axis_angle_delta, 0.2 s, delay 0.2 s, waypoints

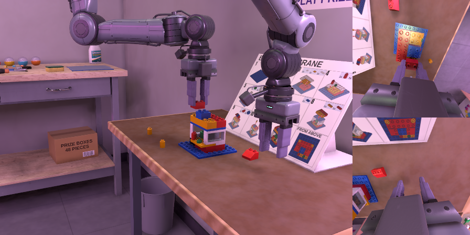R 517 -180 63, 0 0 -100, 39 -92 0, 43. L 381 40 141, 0 0 -100, -96 -27 0, 30. Base. Camera 148 -866 332, 18 95 -25, 98 -18 1

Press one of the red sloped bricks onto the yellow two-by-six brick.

right position: 0.0 0.0 0.0
left position: 0.0 -0.1 -2.0; rotation: 0.03 0.41 0.91 0.3; gripper: 2.2
base: 0.0 0.0 0.0
